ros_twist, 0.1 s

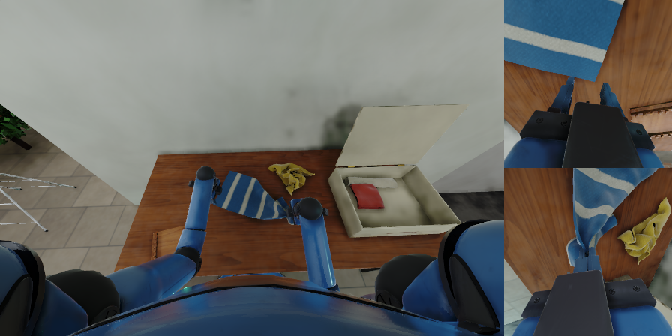R 383 -199 146, 31 0 -95, 95 9 31, 5. L 515 170 74, 6 0 -100, -95 30 -5, 51. Base. Camera 104 -3 873, 60 -2 -80, -4 -100 0

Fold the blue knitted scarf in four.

right_twist: {linear: {x: 0.000, y: 0.000, z: 0.000}, angular: {x: 0.00, y: 0.00, z: 0.00}}
right_gripper: {position: 0.000}
left_twist: {linear: {x: 0.010, y: -0.008, z: -0.091}, angular: {x: 0.00, y: 0.16, z: -0.16}}
left_gripper: {position: 0.051}
cmd_vel: {linear: {x: 0.000, y: 0.000}, angular: {z: 0.00}}
